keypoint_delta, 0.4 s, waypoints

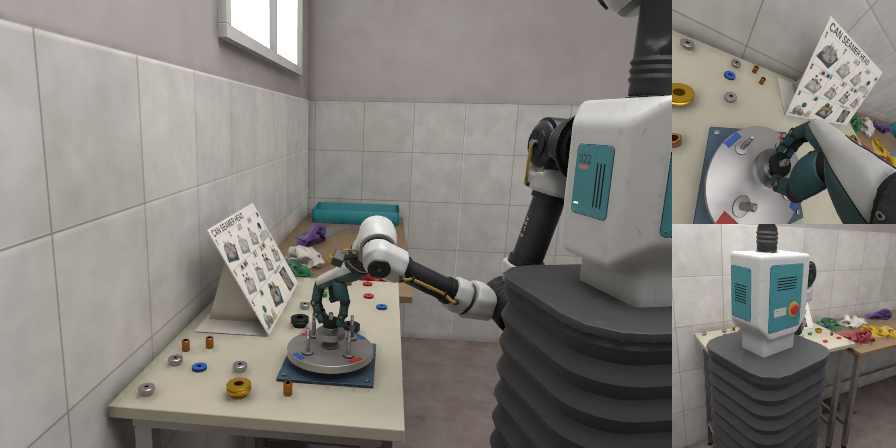R -1 424 1049, 0 100 -1, -77 1 64, 29, tips 14 25 124, 24 68 125, 7 69 125, -10 42 56, -21 41 51. Base. Camera 1379, 0 20 98, 100 -2 0

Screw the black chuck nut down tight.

R499491501523500532480500470t501494500i500505500m500505500r500500501l500500501 B500500500
